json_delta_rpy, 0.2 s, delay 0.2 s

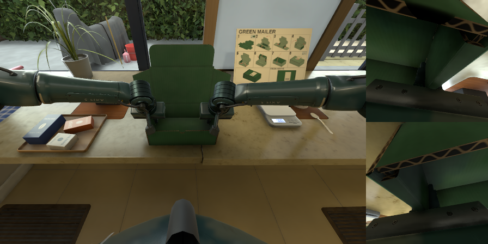R 561 -117 944, 49 0 -87, -1 100 0, 9. L 564 118 943, 48 1 -88, 0 100 1, 9. Base. Head 0 42. Camera 112 -3 1337, 74 0 -67, 0 -100 0

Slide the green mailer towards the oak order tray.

{"right": {"grip": 0.00}, "left": {"grip": 0.00}, "base": {"forward": 0.0, "left": 28.2, "turn_left": 0.1}}
